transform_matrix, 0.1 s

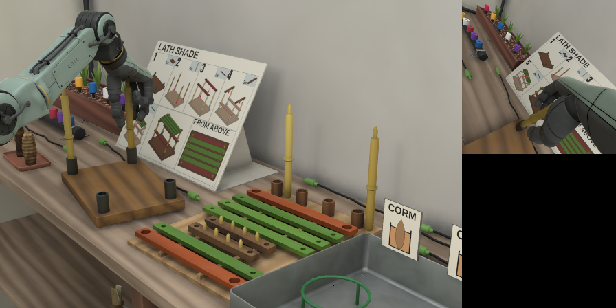R 653 287 145, 0 -2 -100, 90 44 -1, 46, tips 19 24 148, 31 88 150, 8 88 150, -13 48 79. Base. Camera -71 -1100 585, 56 76 -33, 80 -60 -1
matrix: -0.444 0.896 0.002 0.653 0.896 0.444 -0.017 0.287 -0.016 -0.005 -1.000 0.145; gripper: 0.046; thumb: 0.019 0.024 0.148; index: 0.031 0.088 0.150; middle: 0.008 0.088 0.150; ring: -0.013 0.048 0.079
base: 0.000 0.000 0.000

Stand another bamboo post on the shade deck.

matrix: -0.444 0.896 -0.001 0.653 0.896 0.444 -0.017 0.288 -0.015 -0.009 -1.000 0.182; gripper: 0.053; thumb: 0.019 0.021 0.148; index: 0.031 0.092 0.150; middle: 0.008 0.093 0.150
